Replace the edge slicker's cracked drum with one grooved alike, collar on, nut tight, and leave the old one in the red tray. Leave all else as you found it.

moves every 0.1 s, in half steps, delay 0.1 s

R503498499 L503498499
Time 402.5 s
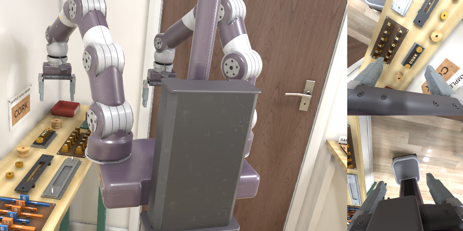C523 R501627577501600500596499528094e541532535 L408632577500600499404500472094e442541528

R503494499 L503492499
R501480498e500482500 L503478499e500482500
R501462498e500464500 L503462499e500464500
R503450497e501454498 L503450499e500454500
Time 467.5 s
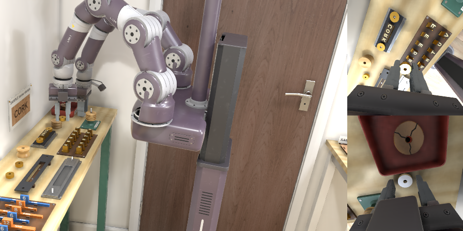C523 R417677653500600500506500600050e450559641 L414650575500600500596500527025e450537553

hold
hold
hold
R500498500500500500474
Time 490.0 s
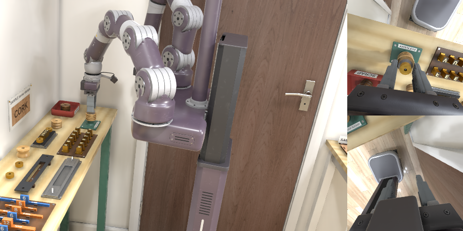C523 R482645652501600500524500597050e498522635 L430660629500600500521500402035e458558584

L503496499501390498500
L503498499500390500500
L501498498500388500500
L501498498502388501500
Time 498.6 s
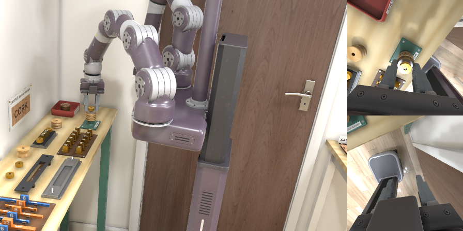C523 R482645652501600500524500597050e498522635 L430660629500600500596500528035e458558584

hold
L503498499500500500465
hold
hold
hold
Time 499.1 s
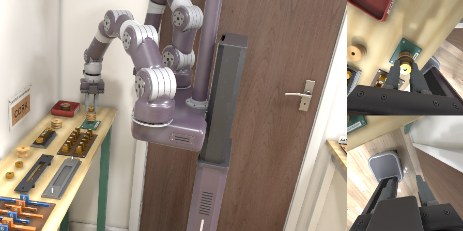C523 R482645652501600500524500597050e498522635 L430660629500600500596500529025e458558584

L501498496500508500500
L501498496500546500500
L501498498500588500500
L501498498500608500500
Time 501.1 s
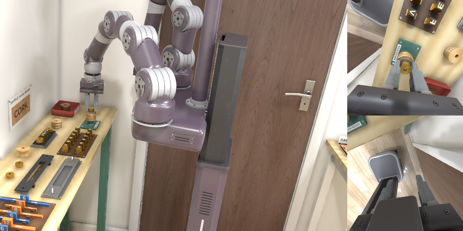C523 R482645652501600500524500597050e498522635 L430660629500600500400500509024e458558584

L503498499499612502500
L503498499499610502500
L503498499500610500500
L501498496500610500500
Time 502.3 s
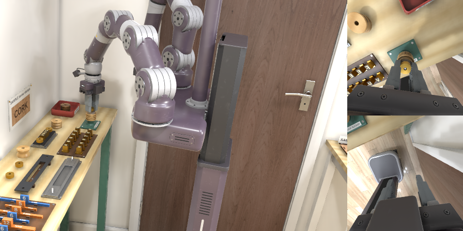C523 R482645652500600500524500597050e498522635 L430660629500600500569500572023e458558584

hold
L500498500500492500512
L500498500500480500500
L501500498502458501500
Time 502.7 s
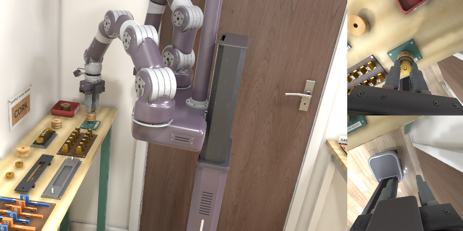C523 R482645652500600500524500597050e498522635 L430660629500600500567500575035e458558584

L501498496502436501500
L501498496500418500500
L503498499500404500500
L503498499500398500500
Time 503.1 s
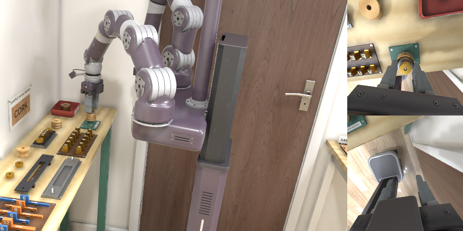C523 R482645652501600500524500597050e498522635 L430660629500600500521500598035e458558584

L501498498500398500500
L501498496500398500500
L501498496500398500500
L501498498500398500500
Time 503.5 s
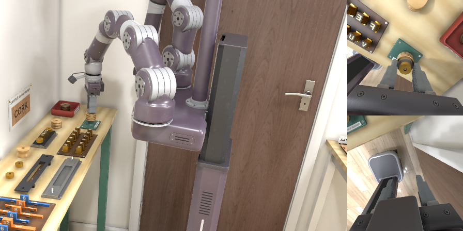C523 R482645652501600500524500597050e498522635 L430660629500600500447500585035e459558584

L501498498501398498500
L501498498503398499500
L501498498500398500500
L501498496500396500500
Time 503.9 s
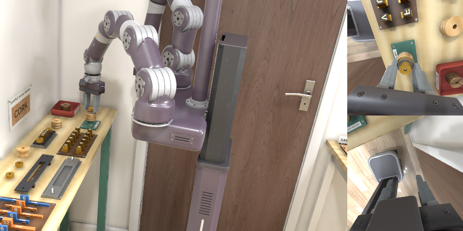C523 R482645652501600500524500597050e498522635 L430660629500600500403500525035e458558584

L503498497500398500500
L503498499500398500500
L501498498500398500500
L501498498503398499500
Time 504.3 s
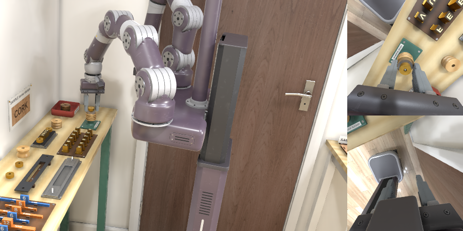C523 R482645652501600500524500597050e498522635 L430660629500600499413500451035e458558584

L501498498503404499500
L501498498500440500500
L501498498500478500500
hold
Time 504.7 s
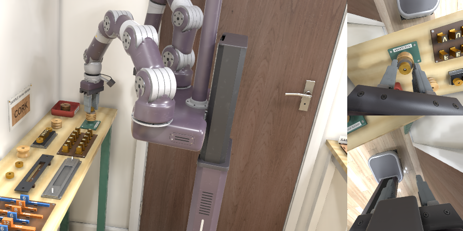C523 R482645652501600500524500597050e498522635 L430660629500600500452500413035e458558584

hold
L503498497500500500465
hold
hold
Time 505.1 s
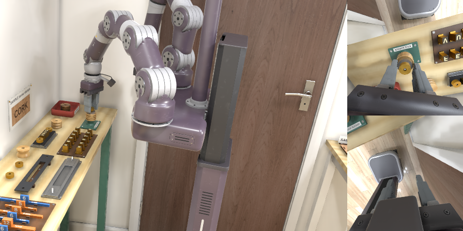C523 R482645652501600500524500597050e498522635 L430660629500600500452500412025e458558584

hold
L501498498500526500500
L501498498500570500500
L501498498499600502500
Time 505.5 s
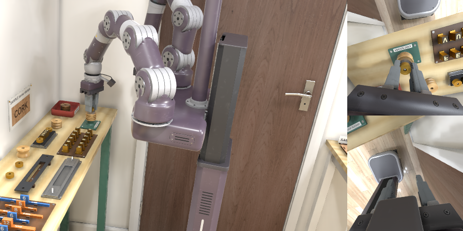C523 R482645652500600500524500597050e498522635 L430660629500600500440500420025e458558584

L501498498499608502500
L501498498499610502500
L501498498499610502500
L501498498499594502500
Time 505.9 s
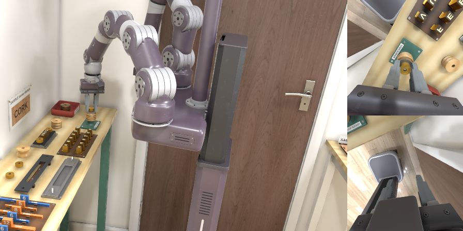C523 R482645652501600500524500597050e498522635 L430660629500600500401500488025e458558584

L501498498499566502500
L501498498499546502500
L501498498501538503500
L501498498502536501500
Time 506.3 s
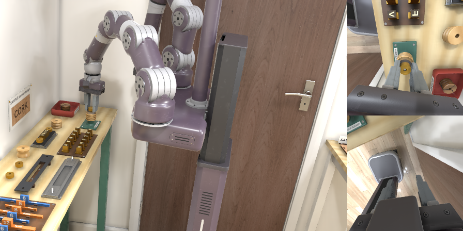C523 R482645652501600500524500597050e498522635 L430660629500600499406500535024e458558584

L503498499500536500500
L503498499499536502500
L503498499500538500500
L503498499500538500500
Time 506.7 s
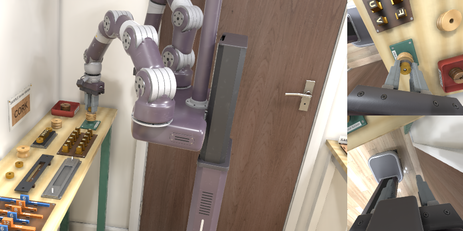C523 R482645652501600500524500597050e498522635 L430660629500600499419500559024e458558584

L503498497500536500500
L503498497500536500500
L503498497500538500500
L503498497500536500500
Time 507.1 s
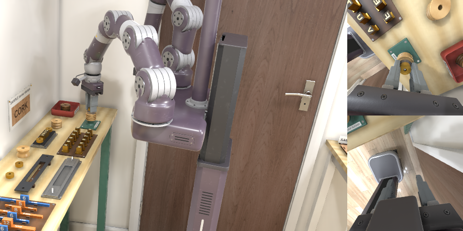C523 R482645652501600500524500597050e498522635 L430660629500600499439500579024e458558584

L501498496500536500500
L501498496500536500500
L501498496500536500500
L501498496500538500500
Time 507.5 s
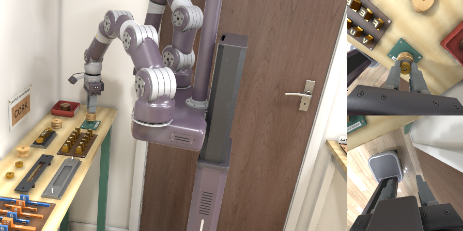C523 R482645652500600500524500597050e498522635 L430660629500600500462500593023e458558584

L501498496500538500500
L501498496500532500500
L501498498500492500500
hold
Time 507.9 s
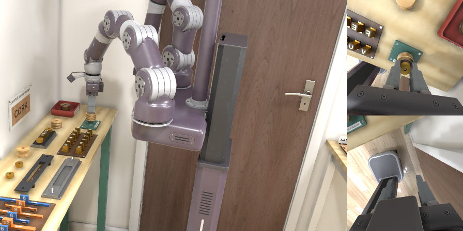C523 R482645652501600500524500597050e498522635 L430660629500600500483500599023e458558584

hold
hold
hold
L501498496500510500500
L501498496500524500500
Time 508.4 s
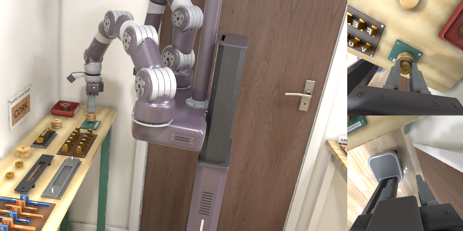C523 R482645652500600500524500597050e498522635 L430660629500600499477501597023e458558584

L501498496500534500500
L503498497500534500500
L503498497500522500500
hold
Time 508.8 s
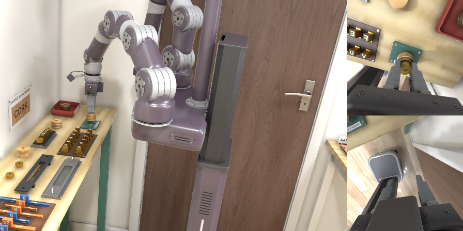C523 R482645652501600500524500597050e498522635 L430660629500600500497500600023e458558584

hold
L501498496500504500537
hold
hold
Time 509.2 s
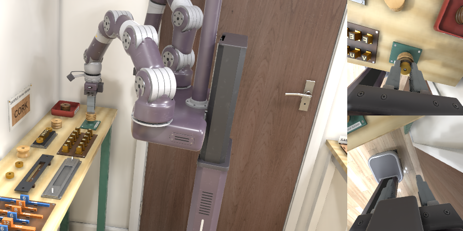C523 R482645652500600500524500597050e498522635 L430660629500600499498501600041e458558584

hold
L503494499
L504478495
L509456486
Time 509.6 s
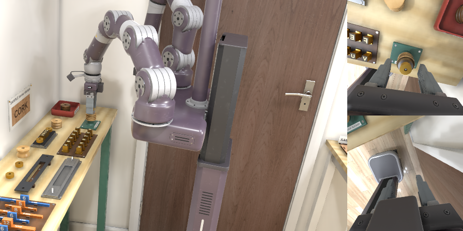C523 R482645652501600500524500597050e498522635 L430660629500600499499501600060e459557583

L521438467
L535432447
L542438433500500500500
L546450430
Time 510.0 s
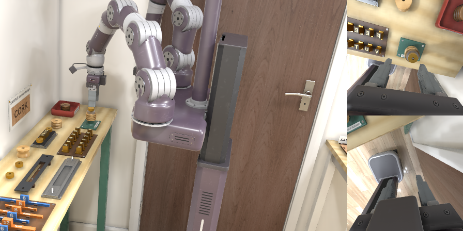C523 R482645652501600500524500597050e498522635 L435647621500600500499500600060e464542574

L537464441
L526478459
L513490477
L505496491
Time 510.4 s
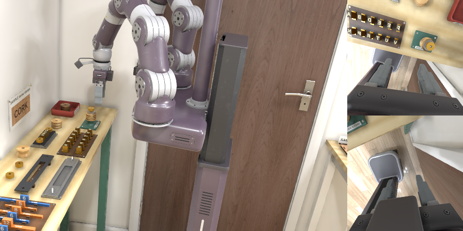C523 R482645652500600500524500597050e498522635 L442640610500600500499500600060e469534568

L501498496501500498500
hold
hold
hold
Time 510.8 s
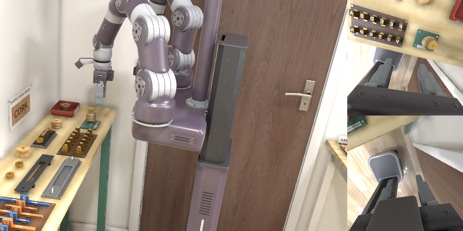C523 R482645652500600500524500597050e498522635 L442640610500600501499499600060e468534567

hold
hold
hold
hold
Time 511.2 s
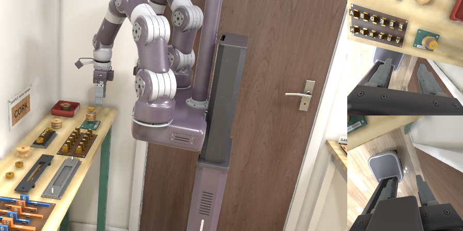C523 R482645652500600500524500597050e498522635 L442640610500600500499500600060e468534567

hold
hold
hold
hold
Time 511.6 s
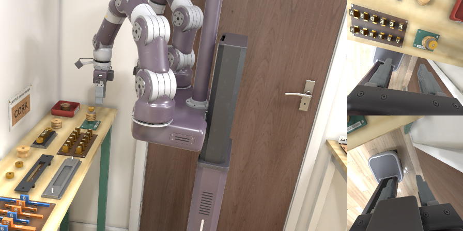C523 R482645652500600500524500597050e498522635 L442640610500600500499500600060e468534567

done
